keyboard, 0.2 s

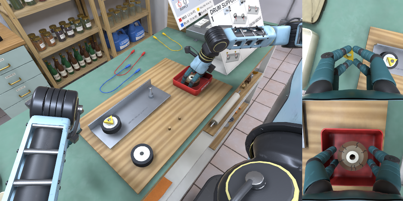R 140 528 628, -26 94 23, 66 0 75, 73, tips 18 -45 131, 19 44 131, -19 46 131, -19 -44 131. L -283 420 271, -42 87 24, 51 0 86, 1, tips 18 7 130, 19 -10 131, -19 -6 130, -19 7 130. Base. Camera 562, -6 72 69, 100 8 0

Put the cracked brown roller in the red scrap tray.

R> r16 x1 L> x1
